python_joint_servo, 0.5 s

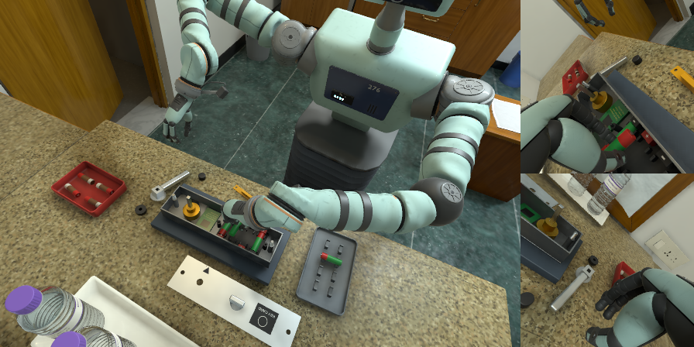R joints 67 110 -52 133 85 -67 86, 487 -350 111, 0 0 -100, 99 -15 0, 19, tips 13 24 104, 20 55 105, 6 55 105. L joints 98 26 -63 64 118 -73 -11, 606 -88 78, 0 -1 -100, -10 99 -1, 4, tips 12 -28 104, 13 -50 106, 6 -38 53. Torso joints 118. Base. Camera 852 72 646, -56 -27 -79, -52 85 8
right.servo_j([1.172, 1.919, -0.899, 2.320, 1.488, -1.171, 1.497])
right.gripper.move(0.019)
right.move_thumb(0.013, 0.024, 0.104)
right.move_index(0.020, 0.055, 0.105)
right.move_middle(0.006, 0.055, 0.105)
left.servo_j([1.718, 0.451, -1.102, 1.116, 2.061, -1.272, -0.184])
left.gripper.move(0.004)
left.move_thumb(0.012, -0.028, 0.104)
left.move_index(0.013, -0.050, 0.106)
left.move_middle(0.006, -0.038, 0.053)
torso.move(0.118)
base.move(0.000, 0.000, 0.000)

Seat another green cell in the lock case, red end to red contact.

right.servo_j([1.172, 1.919, -0.900, 2.319, 1.487, -1.169, 1.495])
right.move_middle(0.006, 0.056, 0.105)
left.servo_j([1.701, 0.442, -1.112, 1.105, 2.041, -1.254, -0.168])
left.gripper.move(0.000)
left.move_thumb(0.015, -0.041, 0.100)
left.move_index(0.015, -0.037, 0.101)
left.move_middle(0.006, -0.038, 0.052)
